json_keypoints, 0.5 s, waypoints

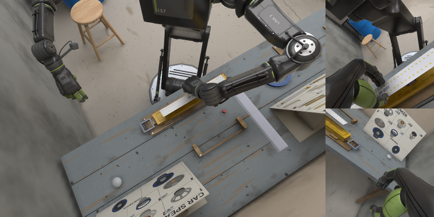R 461 -333 156, 0 0 -100, 71 70 0, 42, tips 15 18 124, 23 75 125, 6 75 125, -10 41 66, -21 39 60. L 325 144 105, -3 -2 -100, 73 69 -4, 20, tips 15 -25 124, 22 -59 123, 6 -62 127, -10 -42 56, -22 -42 51. Base. Camera 743 180 951, -34 -17 -93, -25 96 -8
{"right": {"points": [461.1, -333.3, 276.0, 438.5, -354.6, 156.1, 482.6, -311.0, 156.0], "thumb": [14.8, 18.2, 123.8], "index": [23.5, 75.0, 125.0], "middle": [6.4, 75.3, 125.4], "ring": [-9.8, 40.6, 66.3], "little": [-21.0, 38.7, 59.7]}, "left": {"points": [328.8, 146.9, 224.7, 339.8, 157.7, 104.1, 310.9, 130.3, 105.6], "thumb": [15.3, -25.5, 124.1], "index": [22.4, -59.2, 123.2], "middle": [6.2, -61.5, 127.1], "ring": [-10.0, -42.2, 56.1], "little": [-21.8, -41.7, 50.8]}, "base": [0.0, 0.0, 0.000]}

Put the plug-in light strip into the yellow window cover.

{"right": {"points": [461.3, -333.3, 275.7, 438.6, -354.6, 155.8, 482.7, -311.0, 155.7], "thumb": [14.7, 18.3, 123.8], "index": [23.4, 74.9, 125.0], "ring": [-9.9, 40.7, 66.5], "little": [-20.7, 38.7, 59.7]}, "left": {"points": [313.6, 133.3, 215.4, 319.1, 137.6, 95.0, 300.7, 120.2, 96.2], "thumb": [16.1, -39.5, 120.6], "index": [22.8, -59.7, 123.6], "middle": [5.6, -50.7, 122.5], "ring": [-10.5, -41.7, 56.8], "little": [-21.3, -41.3, 51.6]}, "base": [-0.1, 0.0, 0.000]}
